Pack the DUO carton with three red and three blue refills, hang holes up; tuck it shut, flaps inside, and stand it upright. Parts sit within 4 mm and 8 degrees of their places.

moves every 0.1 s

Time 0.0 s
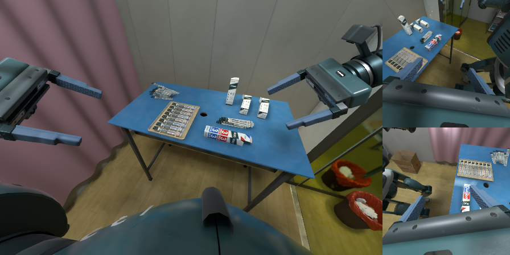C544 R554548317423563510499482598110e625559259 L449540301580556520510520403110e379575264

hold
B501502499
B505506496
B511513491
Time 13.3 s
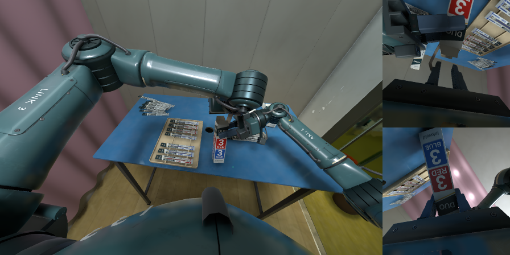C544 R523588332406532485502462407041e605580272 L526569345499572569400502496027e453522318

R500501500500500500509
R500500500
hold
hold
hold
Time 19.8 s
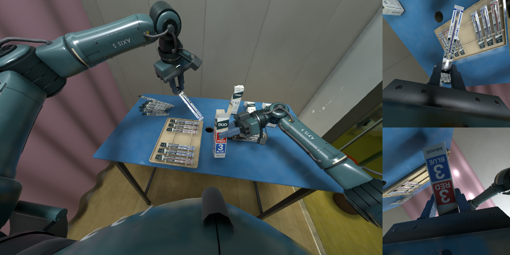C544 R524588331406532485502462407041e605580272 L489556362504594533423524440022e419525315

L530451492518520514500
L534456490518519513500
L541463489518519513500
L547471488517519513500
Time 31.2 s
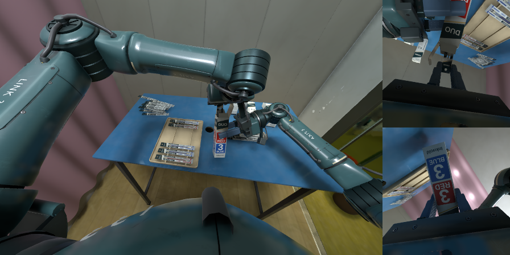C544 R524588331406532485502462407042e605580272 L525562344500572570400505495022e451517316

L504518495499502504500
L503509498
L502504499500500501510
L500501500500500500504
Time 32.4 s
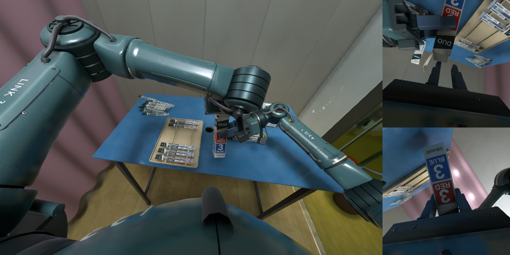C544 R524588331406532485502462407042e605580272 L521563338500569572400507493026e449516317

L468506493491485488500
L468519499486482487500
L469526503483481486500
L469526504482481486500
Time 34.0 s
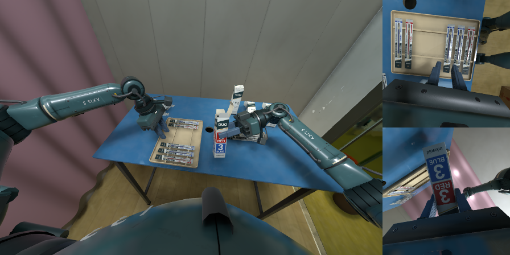C544 R524588331406532485502462407042e605580272 L472599341535594498478506403026e391549299

L488526502492492494500
L496521501
L500512500
L501505500
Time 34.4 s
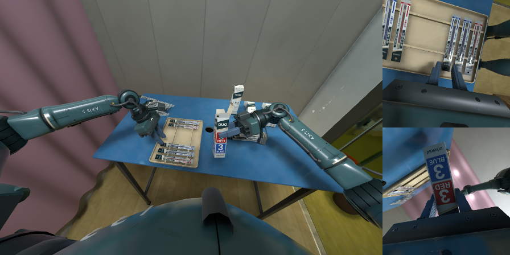C544 R524588331406532485502462407042e605580272 L469608342541591494485500401026e389553296

hold
hold
hold
hold
L500504499
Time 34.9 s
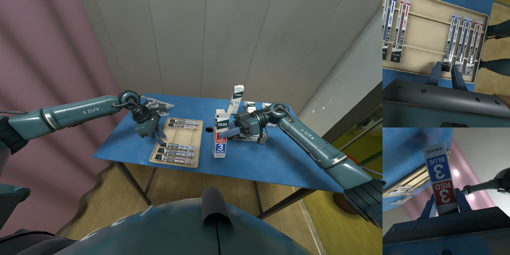C544 R524588331406532485502462407042e605580272 L469608342540591494485500401026e390553296

L500508498500499500500
L500511498
L500511500
L500510500
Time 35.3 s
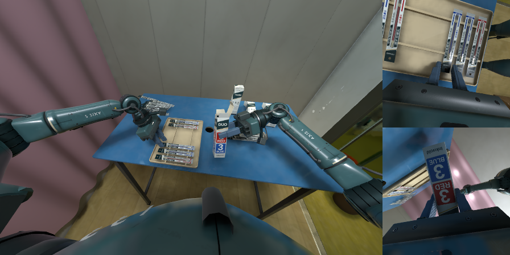C544 R524588331406532485502462407042e605580272 L469612341540591494486500401026e390554296

L500508500
L500505500
hold
hold
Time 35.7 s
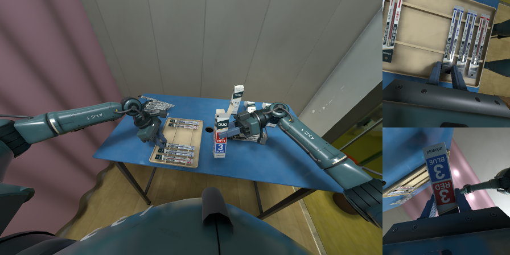C544 R524588331406532485502462407042e605580272 L469614341540591494486500401026e390555296

L500500500500500500497
L500500500500500500496
hold
L500499500500500500497
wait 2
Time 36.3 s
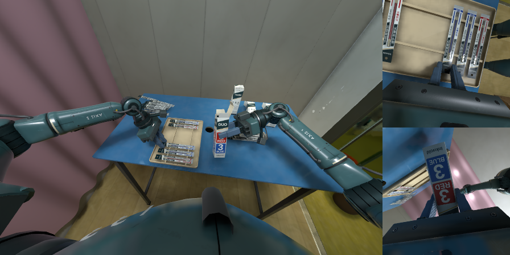C544 R524588331406532485502462407042e605580272 L469614341540591494486500401022e390555296

L500500500500500500496
L500500500500500500509
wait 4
L500489500
L500476502501501501500
L503462507504505504500
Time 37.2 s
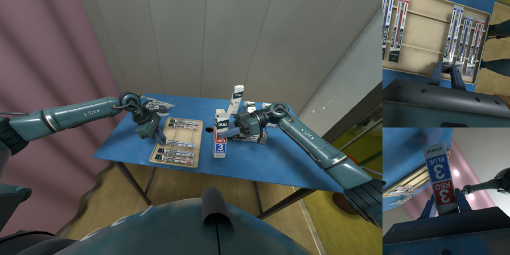C544 R524588331406532485502462407042e605580272 L469608342539592495485501401022e390553296

L506455513508510507500e510479514
L510452519512514510500
L513453521514517512500
L516453521516518513500
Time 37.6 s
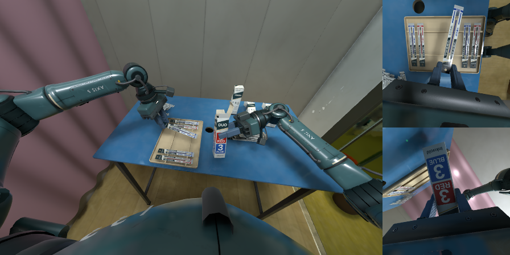C544 R524588331406532485502462407042e605580272 L473590348527596503466512407022e396545304

L518451519516518513500
L520451517516518513500
L522451515516518513500
L523452512516518513500
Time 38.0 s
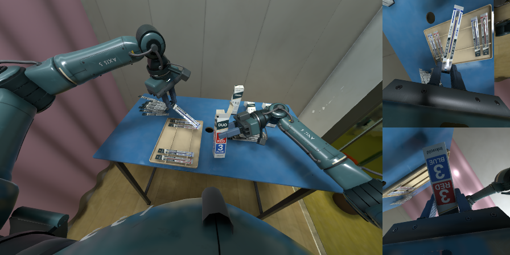C544 R524588331406532485502462407042e605580272 L482567356510597523437524426022e409533311

L525452510516518513500
L526453507516518513500
L528455504516518513500e530467503
L532459501516519513500
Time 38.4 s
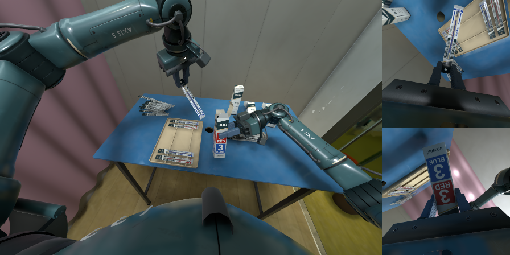C544 R524588331406532485502462407042e605580272 L493548358500590543416524451022e422520314

L536463499516519513500
L542470496516518513500
L547476492515517513500
L548483490514516512500
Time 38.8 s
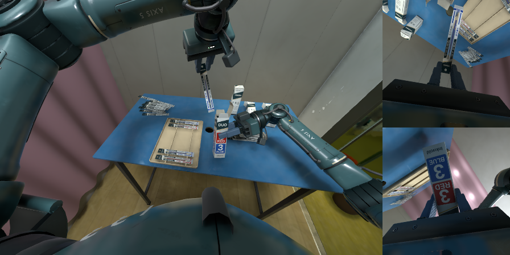C544 R524588331406532485502462407042e605580272 L511536356497578562403514479022e438510314

R500500500 L544488490513515510500
L532493491510512507500
L521496493506508504500
L511498497503504502500
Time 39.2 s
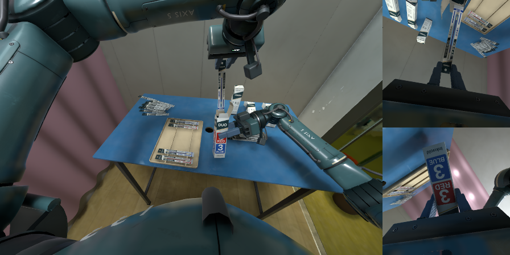C544 R524588331406532485502462407042e605580272 L524533352501570572400506495022e449506312

hold
hold
hold
L500511496
